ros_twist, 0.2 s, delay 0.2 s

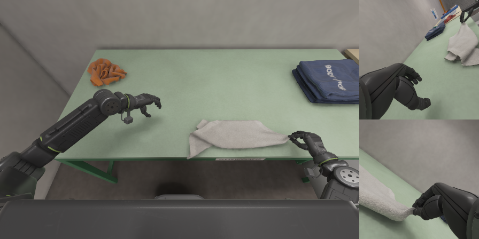R 384 -481 858, 61 14 -78, 79 0 62, 0, tips 11 33 105, 19 43 106, 4 44 107, -11 39 102, -23 40 92. L 488 111 910, 9 -26 -96, -66 71 -25, 44, tips 13 -11 104, 18 -67 105, 3 -68 105, -10 -68 102, -23 -69 91. Base. Head 0 57. Camera 122 0 1411, 54 0 -84, 0 -100 0

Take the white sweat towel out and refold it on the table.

right_twist: {linear: {x: 0.000, y: 0.000, z: 0.000}, angular: {x: 0.00, y: 0.00, z: 0.00}}
right_gripper: {position: 0.000}
right_thumb: {thumb_x: 0.000, thumb_y: 0.000, thumb_z: 0.000}
right_index: {index_x: 0.000, index_y: 0.000, index_z: 0.000}
right_middle: {middle_x: 0.000, middle_y: 0.000, middle_z: 0.000}
right_ring: {ring_x: 0.000, ring_y: 0.000, ring_z: 0.000}
right_little: {little_x: 0.000, little_y: 0.000, little_z: 0.000}
left_twist: {linear: {x: 0.002, y: -0.147, z: -0.041}, angular: {x: 0.08, y: -0.13, z: -0.54}}
left_gripper: {position: 0.044}
left_thumb: {thumb_x: 0.000, thumb_y: 0.000, thumb_z: 0.000}
left_index: {index_x: 0.000, index_y: 0.000, index_z: 0.000}
left_middle: {middle_x: 0.000, middle_y: 0.000, middle_z: 0.000}
left_ring: {ring_x: 0.000, ring_y: 0.000, ring_z: 0.000}
left_little: {little_x: 0.000, little_y: 0.000, little_z: 0.000}
cmd_vel: {linear: {x: 0.000, y: 0.000}, angular: {z: 0.00}}
head: {pan: 0.00, tilt: 0.00}
